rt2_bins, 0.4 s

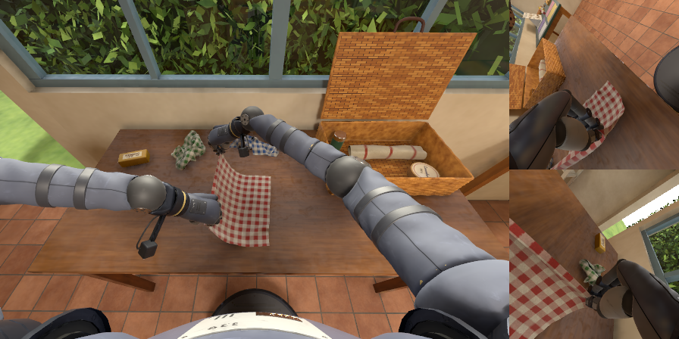R 635 131 155, 26 10 -96, 1 99 11, 0, tips 16 44 124, 23 52 126, 5 47 125, -12 47 121, -27 49 109. L 353 133 158, 22 10 -97, 1 99 11, 0, tips 12 -41 124, 21 -49 125, 4 -48 126, -12 -47 122, -27 -49 109. Base. Head 0 52. Camera 125 1 694, 62 0 -79, 0 -100 0

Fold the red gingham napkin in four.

0 127 151 109 134 130 128 255 128 128 128 128 128 128 128 128 128 128 128 128 128 128 128 127 152 109 132 130 128 254 128 128 128 128 128 128 128 128 128 128 128 128 128 128 128 128 128 128 128 128
